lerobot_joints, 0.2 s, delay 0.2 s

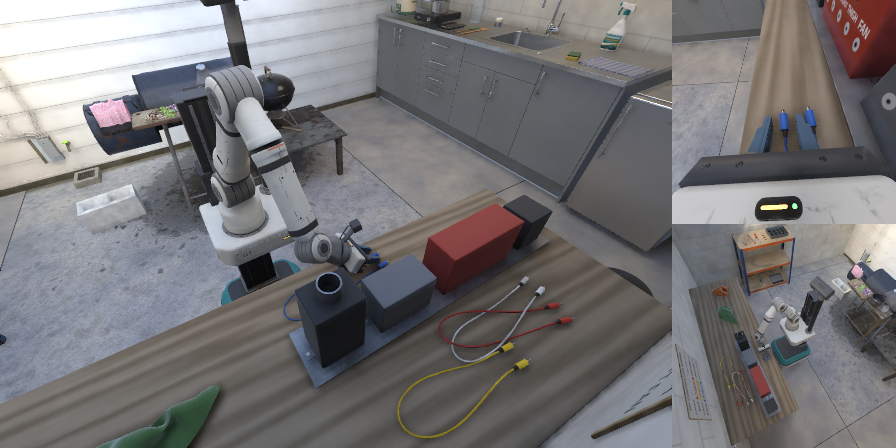R joints -11 26 124 75 54 -141, 477 255 918, -2 79 -62, 100 2 -1, 32. Torso joints 441. Base. Camera 940 -99 1596, -64 34 -69, 50 86 -4
{"j1.pos": -10.6, "j2.pos": 25.7, "j3.pos": 123.6, "j4.pos": 75.0, "j5.pos": 53.5, "j6.pos": -140.7, "grip.pos": 29, "t1.pos": 440.7, "forward.pos": 0.0, "left.pos": 0.0, "turn_left.pos": 0.0}

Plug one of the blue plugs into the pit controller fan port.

{"j1.pos": -10.7, "j2.pos": 26.4, "j3.pos": 123.5, "j4.pos": 75.5, "j5.pos": 53.3, "j6.pos": -141.4, "grip.pos": 29, "t1.pos": 440.6, "forward.pos": 0.0, "left.pos": 0.0, "turn_left.pos": 0.0}
